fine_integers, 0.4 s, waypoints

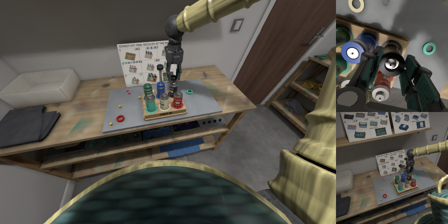R 717 -57 1014, 1 0 -100, 18 -98 0, 42. Camera 128 -3 1378, 65 -2 -76, -4 -100 0
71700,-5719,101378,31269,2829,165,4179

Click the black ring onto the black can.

70559,-5922,100014,31270,2668,162,3191
